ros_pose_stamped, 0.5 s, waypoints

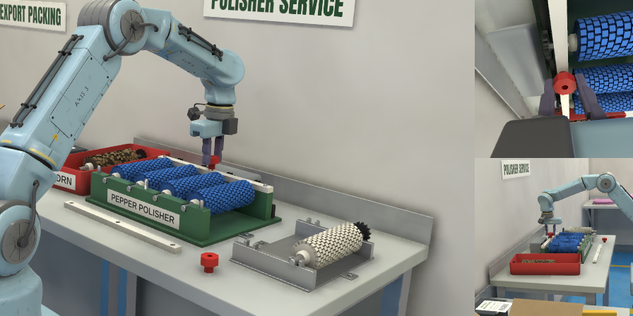R 638 74 102, 0 0 -100, -100 -8 0, 30. Camera -361 -811 404, 75 62 -22, 65 -76 7
pose: {position: {x: 0.6381, y: 0.0737, z: 0.1019}, orientation: {x: -0.736, y: 0.677, z: -0.001, w: 0.001}}
gripper: {position: 0.0301}

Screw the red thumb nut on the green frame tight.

pose: {position: {x: 0.6311, y: 0.0597, z: 0.1018}, orientation: {x: -0.287, y: 0.958, z: 0.001, w: 0.005}}
gripper: {position: 0.0005}
